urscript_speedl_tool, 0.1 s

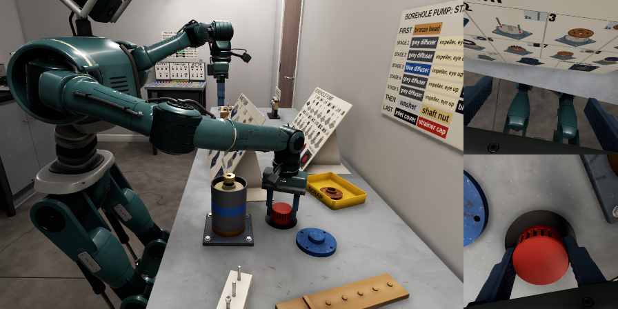R 142 429 656, -1 100 -1, -96 0 29, 55. L -33 176 951, 0 100 0, 1 0 -100, 110. Base. Camera 457, 1 37 93, 100 -1 0

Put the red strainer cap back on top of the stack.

speedl(in_tool([0.001, 0.000, -0.090, 0.00, 0.00, 0.00]), a=5) # right
rq_move(138) # right
speedl(in_tool([0.000, 0.000, 0.000, 0.00, 0.00, 0.00]), a=5) # left
rq_move(0) # left
set_base([0.000, 0.000, 0.00])
